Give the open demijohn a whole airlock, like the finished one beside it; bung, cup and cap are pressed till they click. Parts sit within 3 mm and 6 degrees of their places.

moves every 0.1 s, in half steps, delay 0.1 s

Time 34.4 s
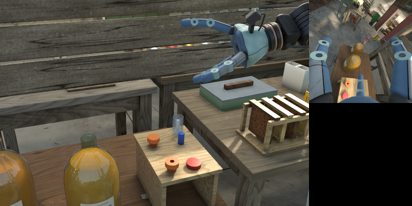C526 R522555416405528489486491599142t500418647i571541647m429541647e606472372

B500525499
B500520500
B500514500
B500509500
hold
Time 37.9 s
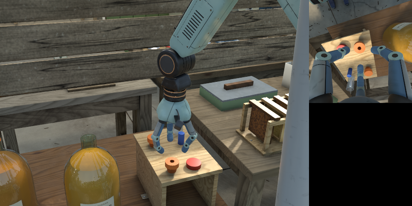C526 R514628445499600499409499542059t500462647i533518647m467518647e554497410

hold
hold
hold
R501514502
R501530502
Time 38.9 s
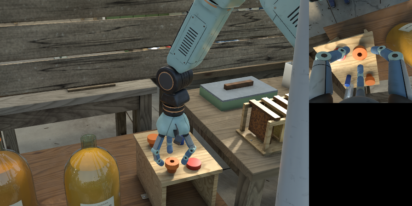C526 R514640445500600499409500541059t500462647i533518647m467518647e549504414

hold
R500504500
R500504500
hold
hold
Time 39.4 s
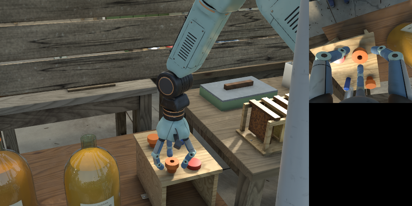C526 R514643445500600500409500541059t500462647i533518647m467518647e548506416

hold
Rt500505500i496498500m504498500
R503502501
R503504501t500505500i496498500m504498500
Rt500505500i496498500m504498500
Rt500505500i496498500m504498500
Rt500505500i496498500m504498500
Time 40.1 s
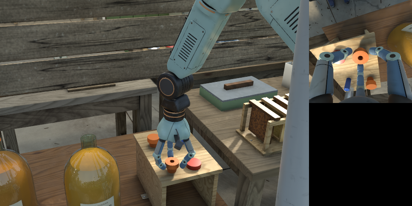C526 R515643445500600500409500541047t500469647i527516647m473516647e548506416

Rt500505500i496498500m504498500
R498496501t500505500i496498500m504498500
R497480499500506500500t500502500i496497500m504497500
R493462500500512500500t500506498i492495497m508495497
R471444499500520500500t500519491i476486487m524486487
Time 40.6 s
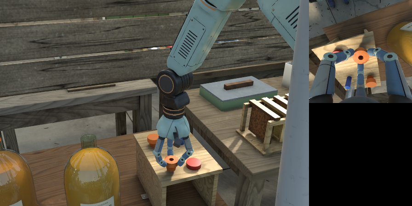C526 R514640445500600500410500544038t500474647i524514647m476514647e549505415

R447432497500528500500t500531482i464479473m537479473
R430430495500528500500t500533479i461478469m539478469
R422434495500524500500t500532481i462478471m539478470
R418438495500520500500
R415440495500518500500i463477471
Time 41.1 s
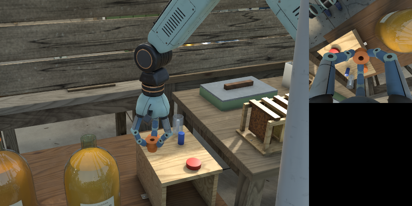C526 R498623444500600500423500563034t500477645i521514646m477513646e548499408

R413446494500520500500
R411450495500522500500
R411458495500524500500
R414464496499526503500
R431480494499522503500
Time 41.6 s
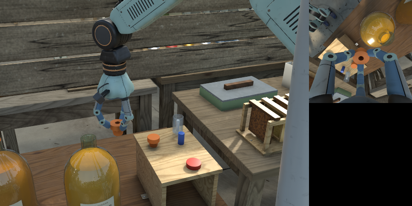C526 R474609442501600500438500578034t500477645i521514646m477513646e540503404

R450492495500518500500
R471498499500512500500
R487500501
R496500500
R497500499501500502500
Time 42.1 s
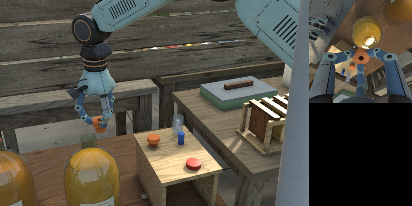C526 R464607441500600500447500585034t500477645i521514646m477513646e534509403

hold
hold
hold
R480506498
R461514498
R459520497
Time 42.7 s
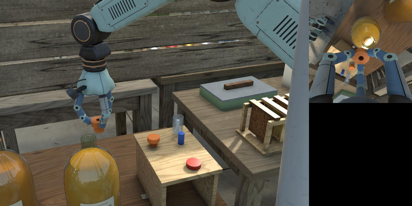C526 R462607441500600500447500585034t500477645i521514646m477513646e532510403

R466526497
R483528499
R495528499
R500518500
Rt500530482i463476470m540478469
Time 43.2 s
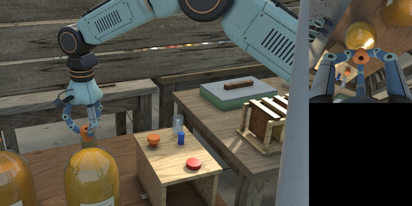C526 R455614441500600500447500585034t500477645i521514646m477513646e527519404

hold
hold
R500510500
R500522500
R500526500
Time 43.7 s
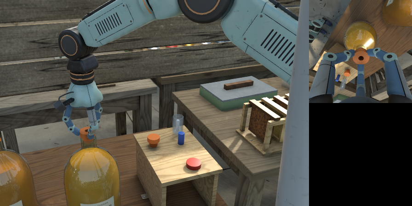C526 R455616441500600500447500585034t500477645i522513646m478514646e526519404

R500524500
R499532498
R499538498t500531482i462478471m538477471
R499536498
hold
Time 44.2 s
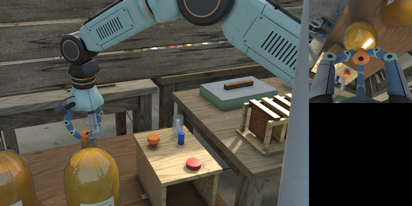C526 R455618441499600501447499585033t500477645i522513645m478513645e526520404

hold
R499524498
R499514498
R499504498
R499496498
R499496498
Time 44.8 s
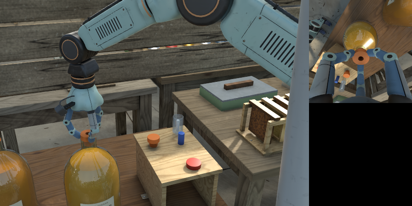C526 R455618441500600500447499585034t500476645i522513645m478513645e526520404

R499496498
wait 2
R499498498t500517493i479488489m522487489
Rt500501500i499500500m501500500
R499500498t500498500i502501500m499501500
R499500498t500496500i503502500m497502500
R504484502500502500500t500490500i508504500m492504500
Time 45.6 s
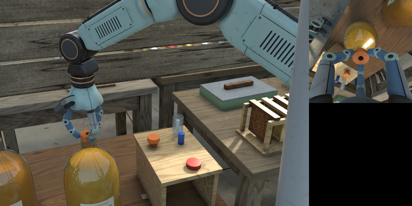C526 R455617441500600500447500585039t500474646i524514646m475514646e526520404

R511464507499504503500t500489500i509505500m491505500
R530460524499512510500t500492501i507504501m493504501
R546466538499520517500m497502501
R551476542499524522500
R546484538501526525500m501500500
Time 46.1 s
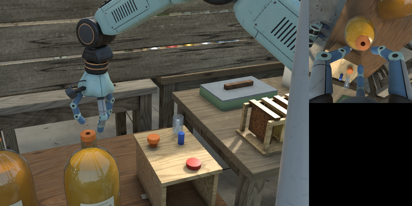C526 R460610445492600500455497589060t500463647i532519646m467519647e533511406

R550492540501526525500
R560496546499528526500
R571502556499528526500
R577506563499528526500
R581510566500526523500
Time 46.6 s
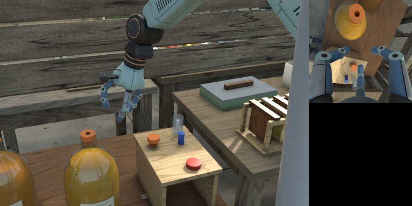C526 R477608460467594505484489598060t500462647i533519647m467519647e549499409

R586512570500524523500
R584514571501522521500
R584518571500520519500
R583520569500520519500
R585522568501522521500
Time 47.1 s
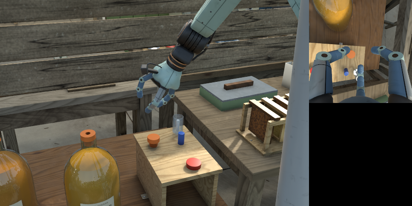C526 R500611479450586514508489599060t500462647i533519647m467519647e563497417

R581522566502524522500
R577526563501526525500
R565528554499528526500
R556528546499528526500
R541528534501526525500
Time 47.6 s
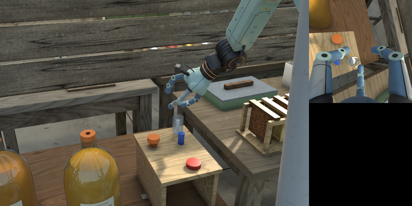C526 R520618496437573527533494594060t500462647i533519647m467519647e574503427

R529528522502526522500
R514520512502518515500
R506512506501510509500
hold
R500502500
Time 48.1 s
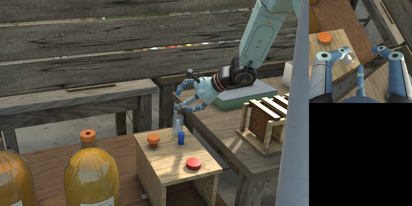C526 R525623501432563538549500587060t500462647i533519647m467519647e578509434

hold
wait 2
R500500500t500483500i489493501m512493501
hold
Ri488493500m513492499
Ri491495499m509495499
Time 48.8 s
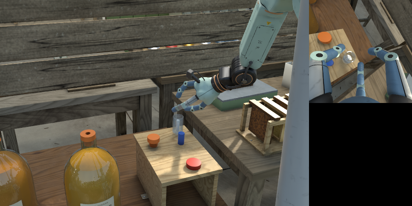C526 R525623501432563538549500587056t500448647i524514648m477514648e578510434

Rt500499500
hold
hold
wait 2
R500516500
R500532500
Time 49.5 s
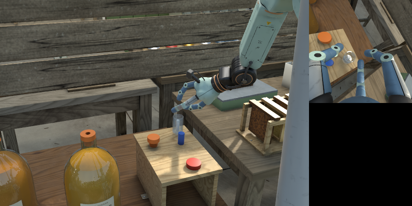C526 R525623501432563538549500587046t500446647i517510647m484510647e578510434

R502544499
R502548499
R502546499
R502534499
R502520499
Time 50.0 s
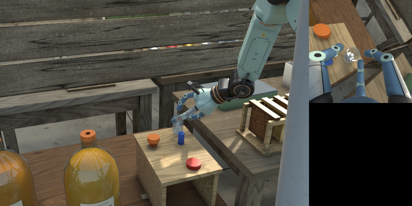C526 R525634501432563538549500587046t500446647i517510647m484510647e577517439

R500510500
R500506500
hold
hold
R500500500
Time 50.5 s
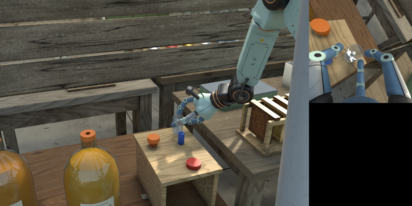C526 R525637501432563538549500587046t500446647i517510647m484510647e577520440

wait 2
Rt500505500i496498500m505497500
hold
Rt500505500i496497500m505496500
Rt500505500i495497500m505496499
Rt500505500m505497500
Rt500505500i495497500m505497500
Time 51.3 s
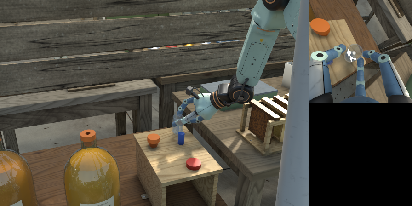C526 R525637501432563538549500587032t500453647i512506647m490505647e577520440

Rt500505500i495497500m505497500
Rt500500499i495497500m502499499
Rt500506499i493496496m508495495
Rt500519496i480488485m521487484
Rt500531491i471483473m531482472
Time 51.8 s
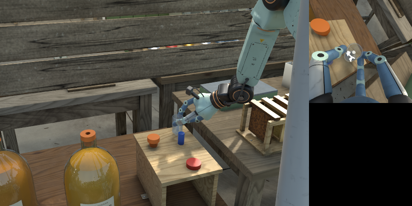C526 R525637501432563538549500587024t500455647i507504647m494504647e577520440

Rt500533489i468482469m532481469
Rt500533489i468482469m533481468
hold
hold
Rt500532489
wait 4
R501490502
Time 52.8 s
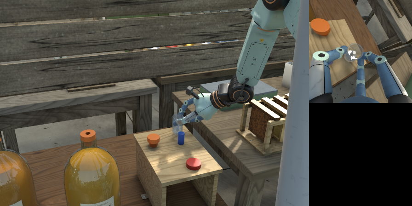C526 R525637501432563538549500587021t500458646i505504646m496504646e577520440

R501470502
R499450498500498500500
R492436495500490500500
R477430486500484500500
R456428470499480498500
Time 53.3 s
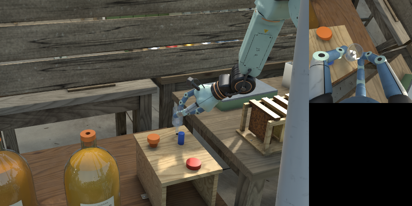C526 R525628501431563536546500589021t500458646i505504646m496504646e578513436

R437432456499478498500
R429436452499480498500
R427440448499484498500
R424442447499486498500
R424446447499486498500
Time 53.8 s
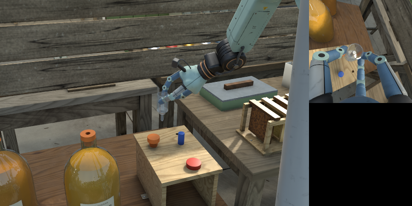C526 R509609489427565523530500595021t500458646i505504646m496504646e573500424

R423448446500486500500
R420450445500484500500
R420454445499484498500
R420458445499482498500
R420466445499478498500
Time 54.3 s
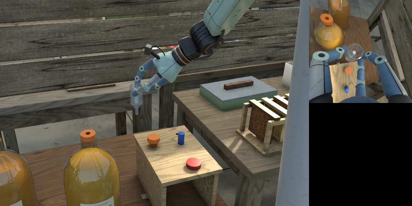C526 R487595473426566513517499599021t500458646i505504646m496504646e567493413

R429476452497480499500
R445488463497482499500
R464496475500488500500
R481500488500494500500
R492500495
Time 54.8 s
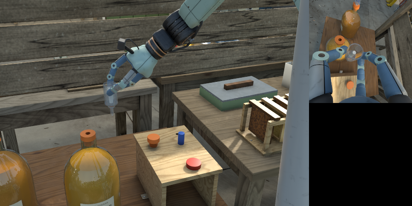C526 R471590461426567500500500600021t500458646i505504646m496504646e561493410

R496500498
R497500499501498502500
hold
hold
hold
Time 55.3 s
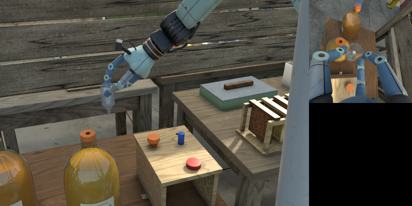C526 R469590460426567499499500600021t500458646i505504646m496504646e560494410

R491502489
R478504476
R466504462498500501500
R459506455
R458506453498500501500
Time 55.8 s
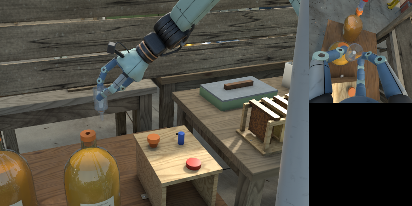C526 R465591456425566499499500600021t500458646i505504646m496504646e558494408

R460508456
R472514468498500501500
R485522483
R494526494
R500524500
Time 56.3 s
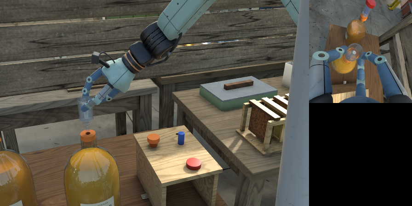C526 R456595446425566498499502600021t500458646i505504646m496504646e553495406

R501514502
hold
hold
R500514500
R499528498
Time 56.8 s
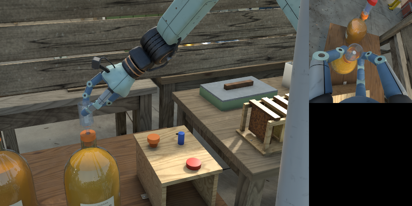C526 R456598446425566498499502600021t500458646i505504646m496504646e552496407

R497532499
R496528500
R496524500
R493528500
hold
